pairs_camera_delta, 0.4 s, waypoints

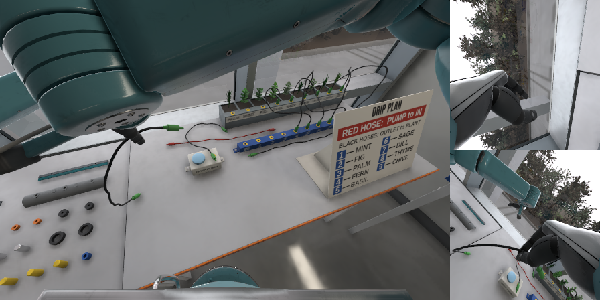R -168 -27 309, -9 51 86, -49 -77 41, 0, tips 14 40 124, 17 49 125, 6 45 63. L -466 -161 536, -71 45 54, 0 77 -64, 18, tips 15 -23 124, 15 -70 126, 7 -43 74. Base. Head 0 50. Camera 553, 0 -64 -77

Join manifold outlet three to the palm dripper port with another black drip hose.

R: position x=+52 y=+27 z=+60 rotation rx=-2.0 ry=+2.6 rz=+1.3 thumb thumb_x=+2 thumb_y=+11 thumb_z=-3 index index_x=+2 index_y=-10 index_z=-4 middle middle_x=+0 middle_y=-1 middle_z=+1 | L: position x=+0 y=+0 z=+0 grip=-1 thumb thumb_x=+0 thumb_y=+0 thumb_z=+0 index index_x=-1 index_y=+0 index_z=-1 middle middle_x=+0 middle_y=+0 middle_z=+0 | base forward=+0 left=+0 turn_left=+0.0
